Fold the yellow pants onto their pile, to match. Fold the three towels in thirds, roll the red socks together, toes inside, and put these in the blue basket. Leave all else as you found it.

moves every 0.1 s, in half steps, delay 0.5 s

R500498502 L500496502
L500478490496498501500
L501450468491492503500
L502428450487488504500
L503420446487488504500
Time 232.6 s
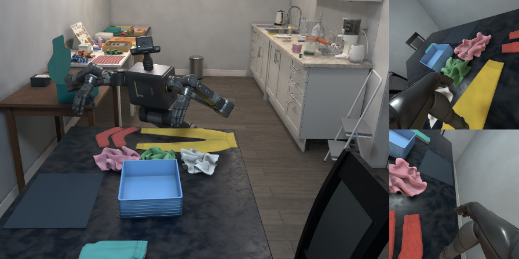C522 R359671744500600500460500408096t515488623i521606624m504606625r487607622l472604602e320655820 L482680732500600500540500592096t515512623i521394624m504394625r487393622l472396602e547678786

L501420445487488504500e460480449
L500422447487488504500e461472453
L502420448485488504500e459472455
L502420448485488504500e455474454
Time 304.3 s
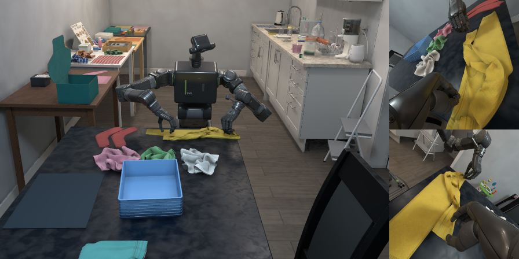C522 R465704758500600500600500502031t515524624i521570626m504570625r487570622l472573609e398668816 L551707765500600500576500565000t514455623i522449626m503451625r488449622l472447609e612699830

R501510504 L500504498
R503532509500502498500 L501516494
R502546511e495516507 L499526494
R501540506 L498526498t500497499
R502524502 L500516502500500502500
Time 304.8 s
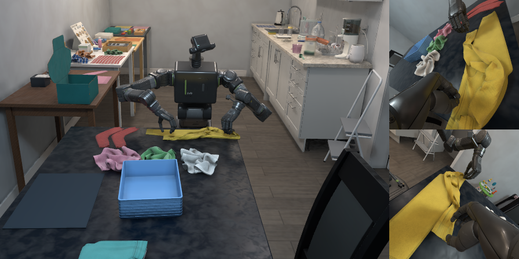C522 R465704757500600500600500502031t515524624i521570626m504570625r487570622l472573609e398668816 L551707765500600500576500565000t514458624i522449626m504450625r488449622l472447609e612699830

R502512502 L502508502t502485494i499510496m500505498r500504500l500504500
Lt504473487i498517493m500509496
Lt505468483i497520491m501510495
hold
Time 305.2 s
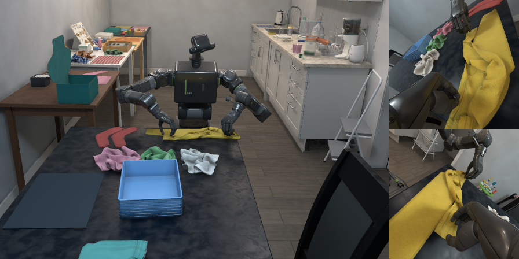C522 R466710758501600501600499501031t515524624i521570626m504570625r487570622l472573609e397670817 L551710764500600500576500565000t514458624i522449626m504451625r488449622l472447609e612700831

Li500521490
L500498502t504475487i498519491m498508495
R500500502 L500502502t503477489i498518492m497507496
R500502502m500501500 L500504502t503479490i498516493
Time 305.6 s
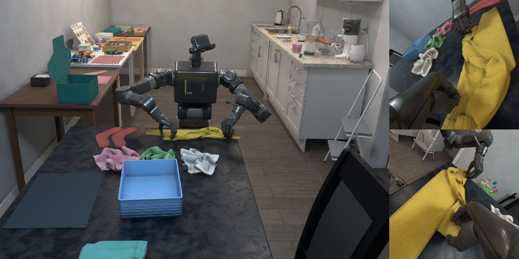C522 R466713759501600500600499501031t515524624i521570626m504570625r487570622l472573609e397671817 L551713764500600500576500565000t514456623i521449625m504452625r487452622l472450609e612701832

R500504502 L500504502t503482492i497514494m500506497
R500504502t500502500i500496499m500499500r500495500l500495500 L500504502t504483492
R500504502t501508499i500494499m500498500r500493500l500493500 Lt504483492
Rt501513497i500491498m500497499
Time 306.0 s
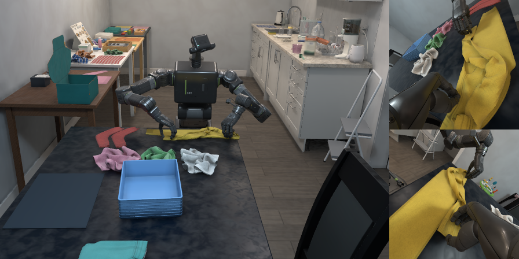C522 R466713759501600500600499501031t515524624i521570626m504570625r487570622l472573609e397671817 L551713764500600500576500565000t515454623i522449626m507452625r488453622l472451609e612701832

Rt501514496i500492498m500496499l501496500 L500506500t504483493i501515494
R500504502t500507498i500495499m500497500r500498500l501497500
R500504502t500499501i500499500m500499501r500498500 L502504502
Rt499495502i500501501r500498500l500498500 L502504502t504483493
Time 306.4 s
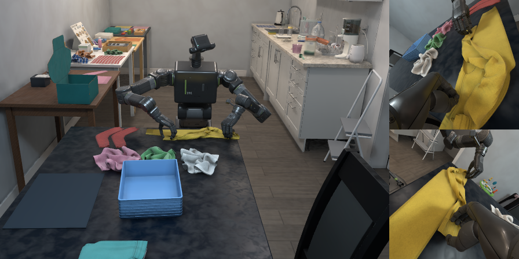C522 R466714759501600500600499501031t515524624i521570626m504570625r487569622l472572609e397671817 L551713764499600500576501565000t513454623i518448626m504452625r488453622l472451609e612702832

Rt499495502i500502501r500498500l500498500
R498504502t500498501i500501501m500499501r500498500
Rt500499501r500498500l500498500
R498504502500500502500t500504499i500498500m500498500r500498500 Lt504484493
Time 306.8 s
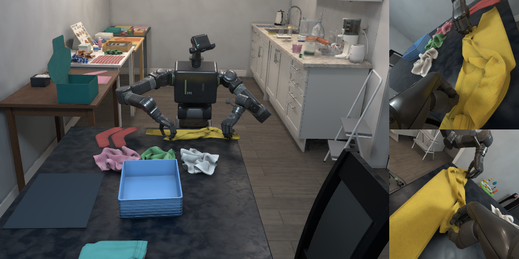C522 R466714759501600500600499501011t516537621i521561624m504566624r487563622l473565609e397672817 L551713764499600500576501565000t513455623i518448626m504453625r488453622l472451609e612702832

Rt501509498i500496499m500497500r500498500l500498500
Rt501514495i500493498m500495499
Rt501514495i499492497
Rm500496499r500498500l500498500
R500504502i499493498
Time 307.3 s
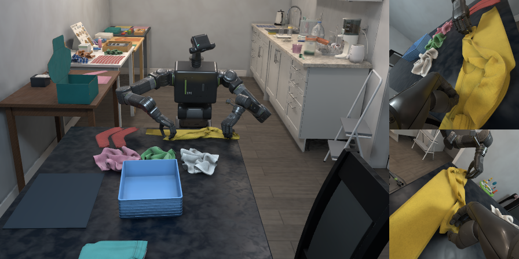C522 R466714759501600500600499501015t515532624i521561625m504564624r487560622l473562609e397672817 L551713764499600500576501565000t513455623i518448626m504452625r488453622l472451609e612702832

Rm500498500
Rt501509497i500493498r500499500
Ri500493498m500498500r500499500l500499500
Rt502510497i500492498r500498500
